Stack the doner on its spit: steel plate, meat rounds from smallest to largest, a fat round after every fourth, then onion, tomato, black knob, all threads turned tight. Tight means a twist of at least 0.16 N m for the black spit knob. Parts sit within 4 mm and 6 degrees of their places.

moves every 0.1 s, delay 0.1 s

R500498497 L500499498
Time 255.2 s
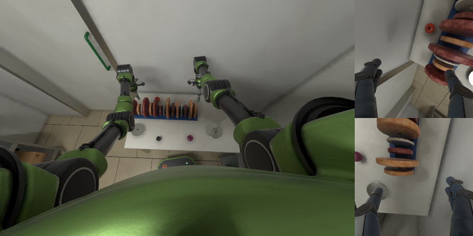C566 R537702394500600500484500599126t500425646i512574647m488574647e544616330 L418696394493588547514548413126t500575645i512426647m488426647e433634297 E492566

R497499498501498500500 L499500496
R493500499502494500500 L497500493500500501500
R486501500504488501500 L495502488
R480502501505483501500 L493503483501499502500
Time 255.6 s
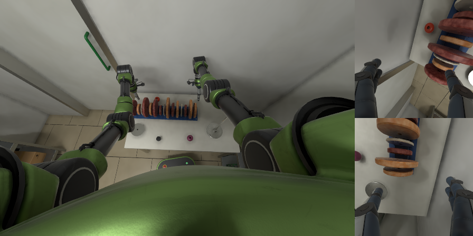C566 R534703394499600502476498597126t500425646i512574647m488574647e542616329 L417697392492588547514548413126t500575645i512426647m488426647e433635295 E492566

R475503501505479501500 L492504478501499502500
R474503501506477501500 L491506474502499503500
R473502501506476501500 L491507471502498502500
R473502500505476501500 L491510469502498502500
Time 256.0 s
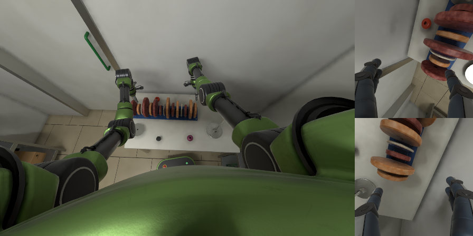C566 R526704396497600508452492587126t500425646i512574647m488574647e537620326 L414699384489587549514550415126t500575645i512426647m488426647e434641287 E492566

R474501499505476500500 L491510468502497501500
R474501498504475499500 L491511467502497501500
R475500496504475499500 L492512467502496501500
R476499495504475499500 L493512467503496501500
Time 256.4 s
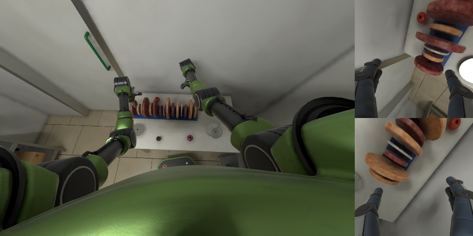C566 R518705396495599511432489573126t500425646i512574647m488574647e532623322 L411702375487585550516552416126t500575645i512426647m488426647e434648276 E492566

R477498493503476499500 L493512467503496501500
R479498491503476499500 L493511467503496500500
R479497488503476498500 L494511467503497500500
R481497484503476498500 L495512467503496500500
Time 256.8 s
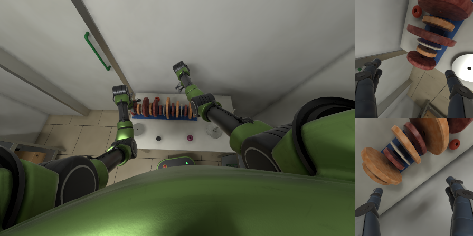C566 R511704394493599512415487551126t500425646i512574647m488574647e529629316 L409706364484584552519555419126t500575645i512426647m488426647e436653265 E492566

R481497478503476497500 L495512467503496500500
R482497473502476497500 L495511467503496500500
R481497466502476497500 L495510467503496500500
R481498460502475498500 L495510466502496500500
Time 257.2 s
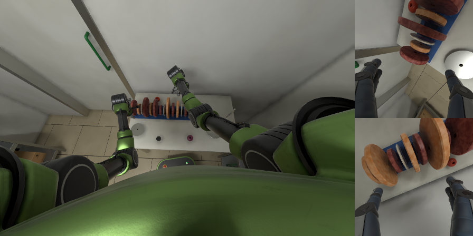C566 R504704386492599513404489525126t500425646i512574647m488574647e528638305 L407710354482582554523557421126t500575645i512426647m488426647e438656254 E492566

R480500454503475498500 L495510466502496500500
R479502450503475498500 L496511466502496500500
R478503447503476498500 L496511466503496500500
R478504447502476498500 L495511466503496500500
